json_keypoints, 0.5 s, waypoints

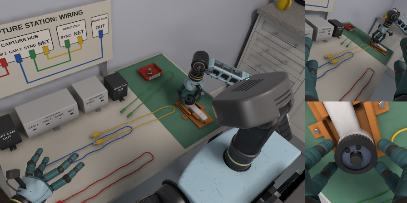R 453 -303 56, 2 -1 -100, 37 93 0, 56, tips 19 -36 130, 19 36 130, -19 36 131, -19 -36 131. L 372 333 246, 51 -86 -7, -78 -49 39, 112, tips 19 66 131, 19 -66 131, -19 -66 131, -19 66 131. Base. Camera -46 394 897, 50 -47 -73, -61 -79 8
{"right": {"points": [450.7, -301.8, 175.9, 439.0, -338.3, 56.1, 467.1, -268.1, 55.8], "thumb": [18.6, -36.1, 130.3], "index": [18.6, 35.7, 130.4], "middle": [-18.6, 35.5, 130.5], "ring": [-18.6, -35.9, 130.8]}, "left": {"points": [311.6, 435.8, 254.2, 321.0, 300.3, 271.2, 423.7, 365.1, 220.2], "thumb": [18.6, 66.1, 131.0], "index": [18.6, -66.1, 131.0], "middle": [-18.6, -66.1, 131.0], "ring": [-18.6, 66.2, 131.0]}, "base": [0.0, 0.0, 0.000]}

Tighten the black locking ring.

{"right": {"points": [453.6, -302.0, 175.9, 455.5, -340.3, 56.0, 451.4, -264.5, 55.7], "thumb": [18.5, -36.1, 131.3], "index": [18.6, 35.7, 131.4], "middle": [-18.6, 36.8, 130.5], "ring": [-18.6, -36.4, 130.8]}, "left": {"points": [311.6, 435.8, 254.1, 321.1, 300.3, 271.1, 423.8, 365.1, 220.3]}, "base": [0.2, 0.1, 0.000]}
